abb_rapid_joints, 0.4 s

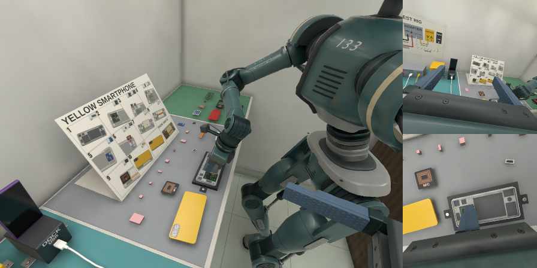R joints 57 11 -93 102 -143 93 107, 382 13 42, 34 -8 -94, -25 -97 0, 0. L joints -18 29 66 124 -70 75 -38, 334 427 369, 86 -50 -7, -50 -86 5, 110. Torso joints 408. Base. Camera 412 519 546, 1 -82 -58, -100 -5 6
T_ROB_R: MoveAbsJ [56.8,11.1,-93.5,101.5,-143.4,93.1,106.6], vmax, fine, tool0;
T_ROB_R: g_MoveTo 0.0;
T_ROB_L: MoveAbsJ [-17.9,29.5,66.0,123.6,-69.9,75.0,-38.1], vmax, fine, tool0;
T_ROB_L: g_MoveTo 110.0;
Set_torso [408.3];
Set_base [0.0,0.0,0.0];

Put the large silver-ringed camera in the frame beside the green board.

T_ROB_R: MoveAbsJ [60.1,27.2,-92.4,112.0,-140.8,88.9,100.7], vmax, fine, tool0;
T_ROB_R: g_MoveTo 38.0;
T_ROB_L: MoveAbsJ [-17.8,29.6,66.0,123.6,-69.9,75.0,-38.0], vmax, fine, tool0;
Set_torso [407.2];
Set_base [-0.2,-0.2,0.0];
